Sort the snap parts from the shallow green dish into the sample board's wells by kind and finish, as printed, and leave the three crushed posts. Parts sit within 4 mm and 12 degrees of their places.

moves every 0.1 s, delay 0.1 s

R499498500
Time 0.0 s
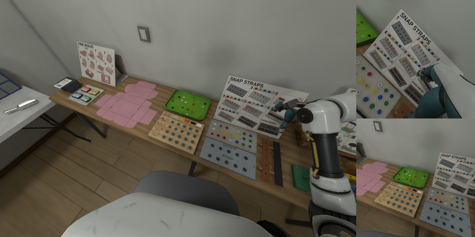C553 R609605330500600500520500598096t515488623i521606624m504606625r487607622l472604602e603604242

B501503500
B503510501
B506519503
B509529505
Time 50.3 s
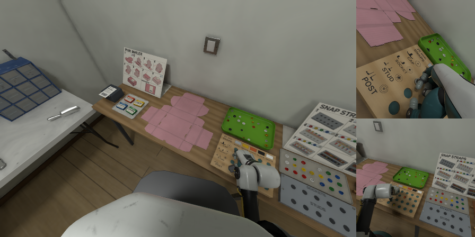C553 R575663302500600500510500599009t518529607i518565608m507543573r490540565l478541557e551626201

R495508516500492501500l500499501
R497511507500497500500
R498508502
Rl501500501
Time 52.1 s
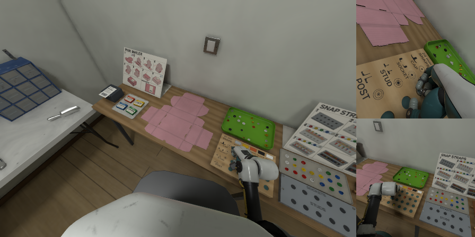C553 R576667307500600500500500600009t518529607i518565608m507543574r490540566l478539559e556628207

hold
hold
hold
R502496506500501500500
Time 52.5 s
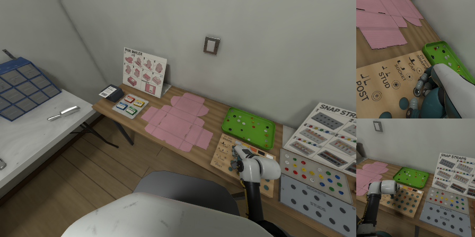C553 R576664307500600500500500600009t518529607i518565608m507543574r490540566l478539559e557628208

R506494513500504500500
R514495525500508500500
R520498535500512500500
R525499543500515500500
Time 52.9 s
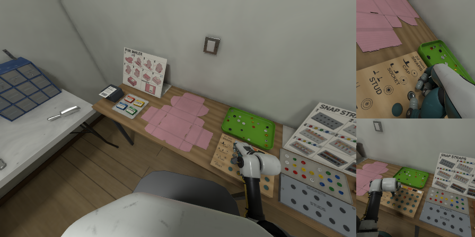C553 R579663312500600500506500600009t518529607i518565608m507543574r490540566l478539559e558629213

R528499546500516500500
R528498547500517499500
R528498547500517499500
R527498547500517499500
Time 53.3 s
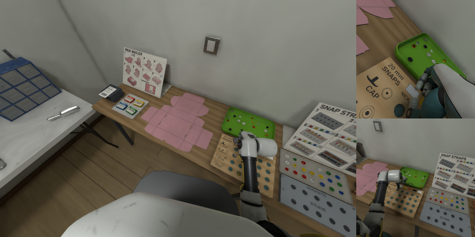C553 R591663330499600500527500596009t518529607i518565608m507543574r490540566l478539559e559630233

R527498545500516499500
R524499540500514499500
R520501533501512499500
R514504524501509499500
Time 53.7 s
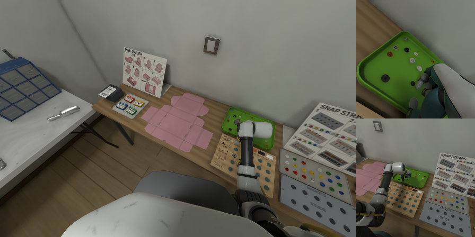C553 R602663348499600500548501588009t518529607i518565608m507543574r490540566l478539559e561626253

R508505515501506499500
R504503507
hold
R499499499
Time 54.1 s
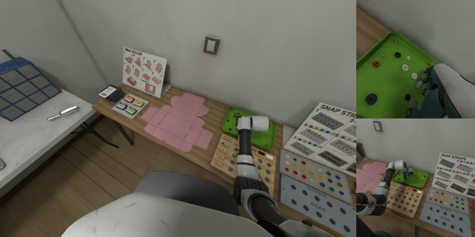C553 R606665356500600500556500583009t518529607i518565608m507543574r490540566l478539559e561622262

hold
hold
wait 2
R499498498
R499498497
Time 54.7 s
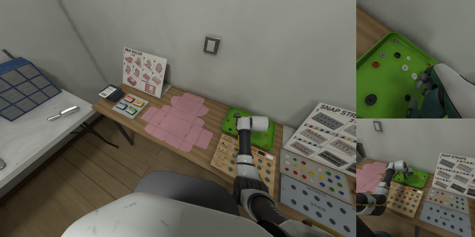C553 R607665356500600501556499583009t518529607i518565608m507543574r490540566l478539559e561622262

hold
hold
hold
R498503500
R498509500
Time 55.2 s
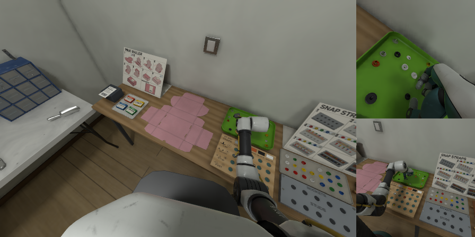C553 R607665355500600501556499583009t518529607i518565608m507543574r490540566l478539559e561623261

R498513499
R499513499
R499510499
R499506500
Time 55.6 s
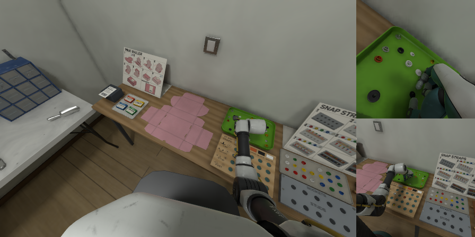C553 R606671355500600500556500583009t518529607i518565608m507543574r490540566l478539559e561623261

hold
hold
hold
R499499499t500505500i501495500
hold
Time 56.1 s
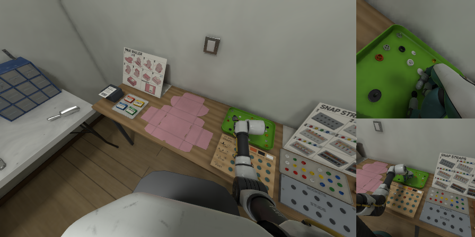C553 R606672355500600501556499583009t518529607i518564608m507543574r490540566l478539559e561623261

Ri501495500
Ri500495500
Rt500501500i500495500
Rt500498499i500499499
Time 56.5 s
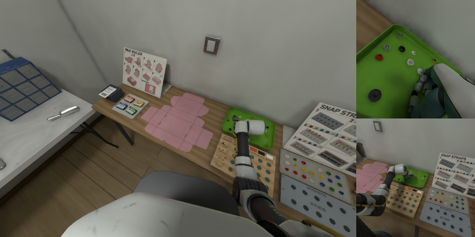C553 R606672355500600501556499583002t518534607i518559608m507543574r490540566l478539559e561623261

Rt500501498i500498498m500501499r500501498l501501499
Rt501503497i501497497m500500497r500500497l501501497
Ri500498499
Rt500504498i501496499m500500497r500500497
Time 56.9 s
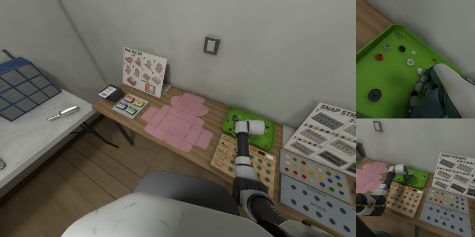C553 R606672355500600501556499583003t518533606i518558607m507543572r490540564l479540557e561623261

Rm500500497r500500497l500500498
Rm500500497l500500498
Rm500500497r500500497l500500498
R498498500m500500497l500501498
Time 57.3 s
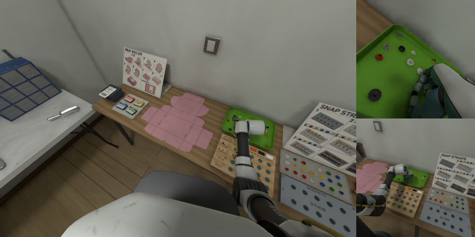C553 R606672355500600501556499583002t518533606i519559608m507543568r490540561l479540555e561623261

R498491500
R498482498m500500497r500501497l500501498
R498474487500501500500
R497474474500502500500
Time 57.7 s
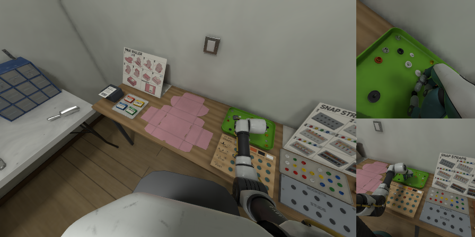C553 R606668354500600501556499583002t518534606i519559608m507543565r490541558l478541553e561623261

R495483459500503500500i500495497m500501499r500501499l500501499
R494492449499504500500
R493498445499504500500
R494498445500504500500m500501499r500501499
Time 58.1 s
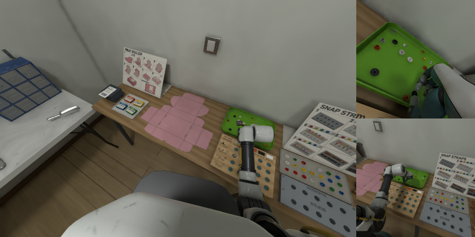C553 R604662338500600500560499580003t518534606i518559608m507544563r490542557l478542551e561627247

R494499444500504500500
R493499445499504500500
R493500445499504501500
R493499446500504500500
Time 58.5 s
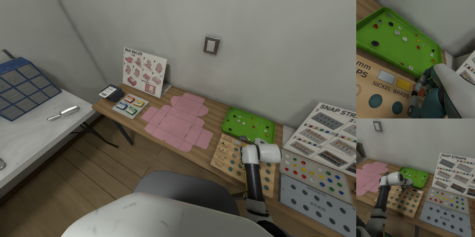C553 R602662315500600501564499577003t518534606i518559608m507545562r490542556l478542551e562629223

R493499445500504500500
R493499445499504500500
R494500448499504500500
R494501452499503500500
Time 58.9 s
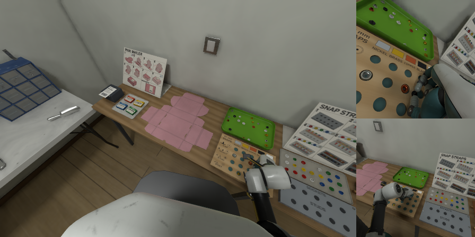C553 R599662293500600501569499573003t518534606i518559608m507545562r490542556l478542551e567622198

R494503459500503501500
R495506469500502501500
R497509482
R498510494
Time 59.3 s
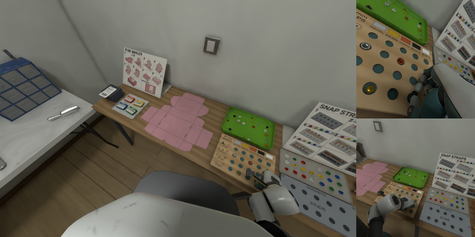C553 R598664277500600501571500570003t518534606i518559608m507545562r490542556l478542551e572609180

R499506500
hold
hold
hold
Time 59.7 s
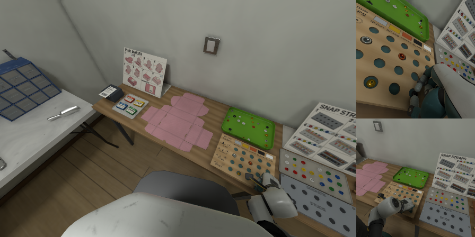C553 R598667276500600501571500570003t518534606i518559608m507545562r490542556l478542551e571609179

hold
R500500502
R500500503
hold
hold
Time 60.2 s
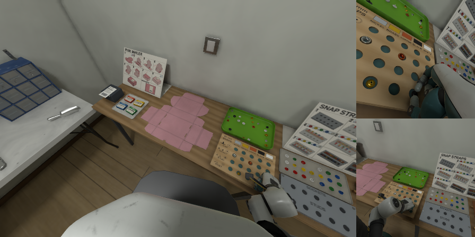C553 R598667276500600501571500570003t518534606i518559608m507545562r490542556l478542551e571609179

hold
Rt500501499i501497498
R499500502t500501500i500499500
Rt500498500i500502500
R499498502t500495501i499505500
R499492504t500493501i499508500m500499503r500499502l500499501
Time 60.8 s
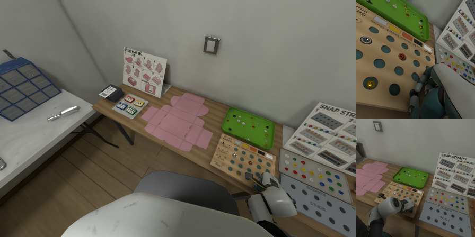C553 R598667276500600501571500570003t518533606i518559608m507545562r490542556l478542551e570609179

R501485510t500496500m500499506r500497503l501498505
R504486526m500500507r500498506l500499503
R506492541m500500506l501498505
R507496552m499500505r500500503l500499504
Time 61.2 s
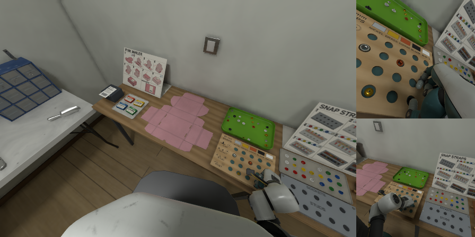C553 R599663281500600501571500570013t518527607i517566608m507544568r490540559l478540555e572611184

R508498556m499499504r500500502
R509498557m500499503r500500502l500500502
R509498558m500500502r500500502
R509498558m500500501r500500502l501500501
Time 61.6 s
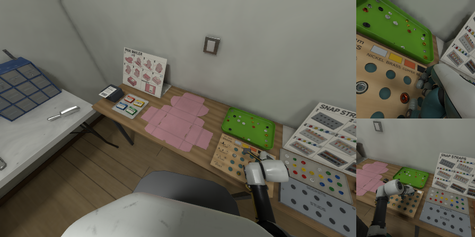C553 R602663302499600500571500570012t518528606i517567608m506543573r490540563l478539558e566625208

R509499557r500500502
R509499556
R509498557
R509498557
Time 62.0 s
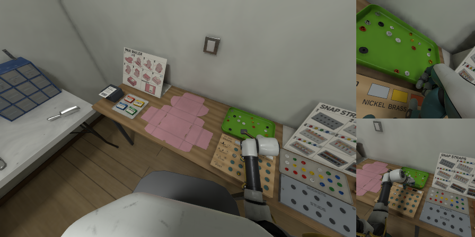C553 R606663326499600500571501570012t518528606i517567608m506543574r490540565l479539559e563629234

R509498556
R509498556
R509498554
R508499548
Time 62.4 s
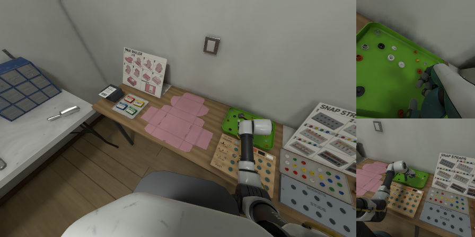C553 R610663349499600500571501570012t518528606i517567608m506543574r490540566l479539559e562623259

R507500541
R504503528
R502505518
R501505508
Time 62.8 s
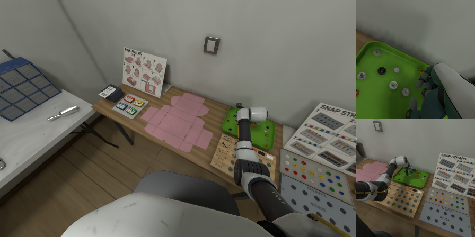C553 R613663366499600500571501570012t518528606i517567608m506543574r490540566l479539559e563613276

hold
hold
hold
hold
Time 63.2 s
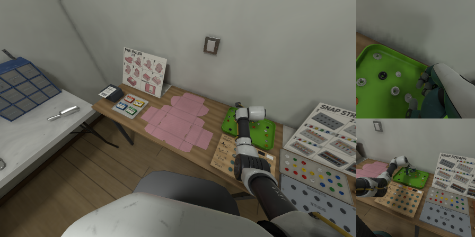C553 R614665369500600500571500570012t518528606i517567608m506543574r490540566l479539559e563611278

hold
R499498498
hold
R499497498
hold
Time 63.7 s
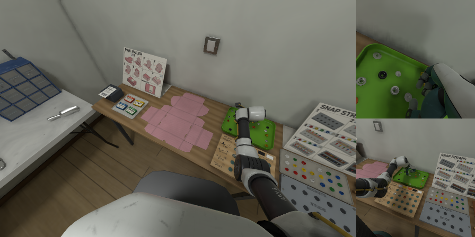C553 R614665368500600500571500570012t518528606i517567608m506543574r490540566l479539559e563612278

R499498499
hold
R499501499
R499506499
R498511499
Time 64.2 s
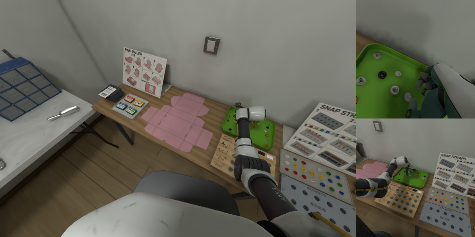C553 R614665368500600500571500570012t518528606i517567608m506543574r490540566l479539559e563612278

R498513499
R499512499
R499508500
R499503500
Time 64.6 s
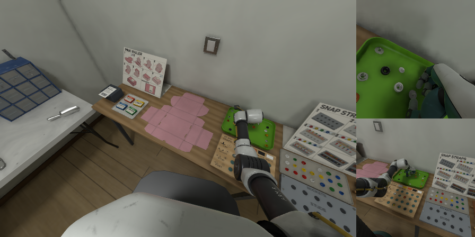C553 R614671368500600500571500570012t518528606i517567608m506543574r490540566l479539559e563611279

R499500499
hold
hold
Rt500505500i501495500
hold
